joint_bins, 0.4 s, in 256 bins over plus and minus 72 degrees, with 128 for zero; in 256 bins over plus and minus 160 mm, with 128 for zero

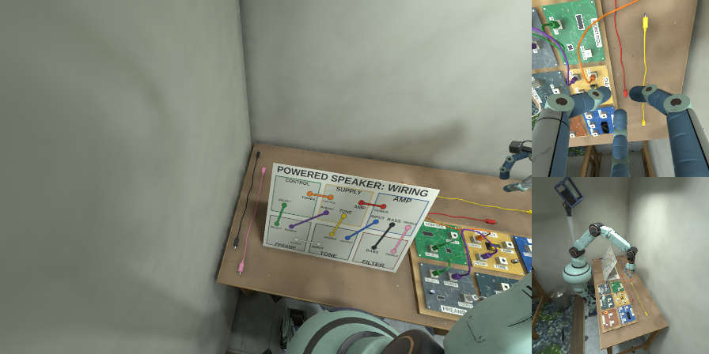R joints 38 36 78 4 61 -3, 468 -356 244, 1 0 -100, 81 -59 1, 27, tips 0 -21 147, 18 11 147, -18 10 147. Torso joints 316. Base. Camera 37 224 754, 53 11 -84, 20 -98 0

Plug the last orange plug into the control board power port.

124 125 133 134 120 189 48 128 128 128 128 128 128 128 128 128 128 128 128 128
